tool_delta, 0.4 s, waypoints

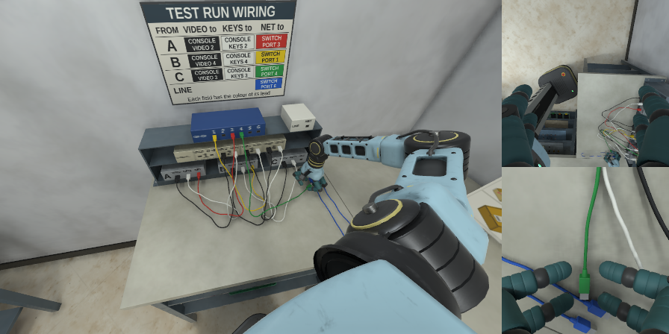R 243 622 500, -3 100 -3, -70 0 71, 24, tips 19 -20 109, 19 20 109, -19 20 109, -19 -20 109. L -494 73 99, 0 100 0, -22 0 97, 112, tips 19 66 131, 19 -66 131, -19 -66 131, -19 66 131. Base. Head -38 45. Camera 647, 0 71 71, 100 0 0

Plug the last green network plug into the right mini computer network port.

R502499534501499503495t500502500i500498500m500498500r500501500 L500500500 B500500500
